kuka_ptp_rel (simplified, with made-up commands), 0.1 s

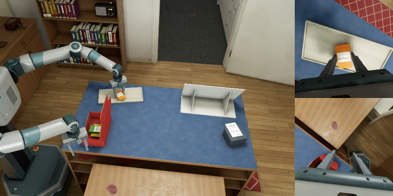R joints 120 35 -124 91 -65 75 -76, 653 -244 212, 0 0 -100, -85 -52 0, 70. L joints 93 39 -114 60 -76 72 -34, 744 411 28, 0 0 -100, 80 60 0, 57. Torso joints 725. Base. Camera 1117 -955 1429, -7 69 -72, 99 11 1

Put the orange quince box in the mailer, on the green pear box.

L: PTP_REL {A1 1.77, A2 0.70, A3 0.44, A4 2.14, A5 -0.21, A6 1.58, A7 -2.42}
L: GRIP(52.5)
